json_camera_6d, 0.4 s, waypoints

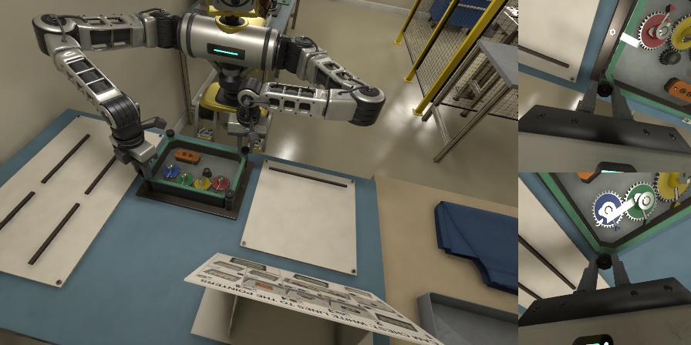R -331 -5 738, -10 62 78, 84 47 -26, 25. L -44 -76 835, -10 62 78, -99 -10 -5, 25. Base. Camera 692, 11 -62 -77
{"right": {"position": [-0.331, -0.005, 0.738], "rotation": [0.525, -0.629, 0.574, 0.845, 0.467, -0.261], "gripper": 0.025}, "left": {"position": [-0.044, -0.076, 0.835], "rotation": [-0.046, 0.776, -0.629, -0.994, -0.101, -0.052], "gripper": 0.025}, "base": [0.000, 0.000, 0.000]}

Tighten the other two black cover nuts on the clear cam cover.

{"right": {"position": [-0.330, -0.005, 0.737], "rotation": [0.982, -0.061, 0.179, 0.159, 0.779, -0.606], "gripper": 0.017}, "left": {"position": [-0.044, -0.077, 0.834], "rotation": [-0.779, 0.433, -0.453, -0.618, -0.650, 0.442], "gripper": 0.017}, "base": [0.000, 0.000, 0.000]}
